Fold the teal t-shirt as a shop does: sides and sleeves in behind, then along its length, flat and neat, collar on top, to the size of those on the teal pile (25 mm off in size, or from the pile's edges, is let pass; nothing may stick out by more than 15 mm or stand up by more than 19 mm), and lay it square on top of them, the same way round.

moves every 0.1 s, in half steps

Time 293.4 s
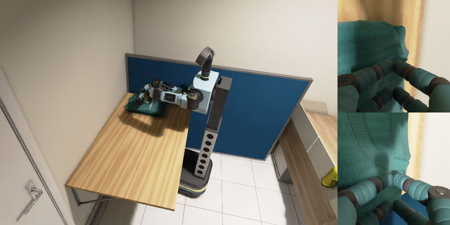C538 R452789689432572514429430513000t519492631i519505631m481506631r481493630e563760661 L444789649432572514429430513000t519505631i519492631m481493630r481506630e498714575

Rt500501499e488542503 Le489520489
Re488542505 Le491522491
Rm500497498e486542505 Le493522491
Ri500497498e484542505 Lt500499499e493524491
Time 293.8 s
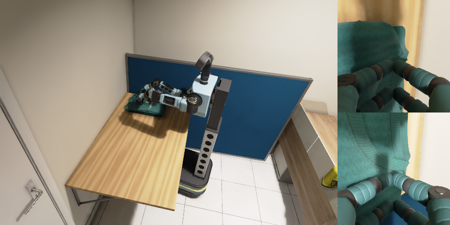C538 R452789689432572514429431513000t519492630i519505631m481506630r481493630e562768661 L444789649432572514429430513000t519505631i519492631m481493630r481506630e496717573

Re484540503 Le495524492
Re484538503 Le495524492
Re486532505 Lt500498499e497522494
R502500498e488526505 L502500498e498520496
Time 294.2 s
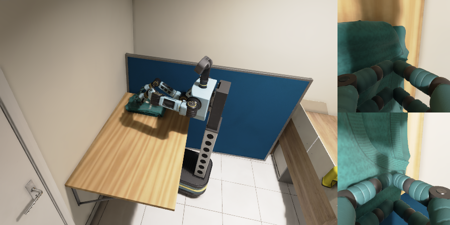C538 R452789689432572514429431513000t519492630i519505630m481506630r481493630e559775661 L444788649432572514429430513000t519506630i519493630m481493630r481506630e495720571

Rt500498501i500502501m500503501r500497501e490520503 Le498516498
Rt500500501m500502501r500499501
Ri500501501m500501501
Rt500503500m500499500r500501500
Rt500505497i500491496m500492496r500508496
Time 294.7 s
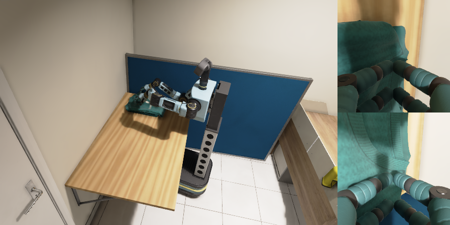C538 R452789689432572514429431513000t519492631i519507631m481508631r481492631e558778662 L444788649432572514429430513000t519506630i519493630m481493630r481506630e495722570

Rt500516490i500474483m500475484r500524484
Rt500525483i500463469m500464471r500536471
Rt500518489i500471479m500473480r500527481
Rt500511494i500480487m500482488r500518489
Rt499504498i500490494m500491495r500509495 L502500498
R500502498t499498500i500500499m500501500r500499500 L502502498
